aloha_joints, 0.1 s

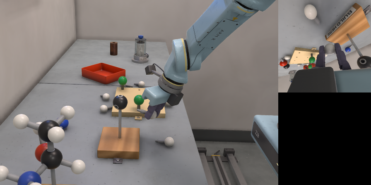R joints -51 45 -61 130 82 32 136, 507 10 89, 36 -14 -92, 64 75 13, 24. Torso joints 482. Base. Camera 554 819 475, 0 -93 -37, -100 -1 3
[-0.886, 0.780, -1.058, 2.271, 1.423, 0.555, 2.379, 0.34, 0.482, 0.000, 0.000, 0.000]

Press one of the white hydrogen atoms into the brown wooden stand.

[-0.993, 0.777, -1.095, 2.264, 1.502, 0.472, 2.377, 0.00, 0.482, 0.000, 0.000, 0.000]
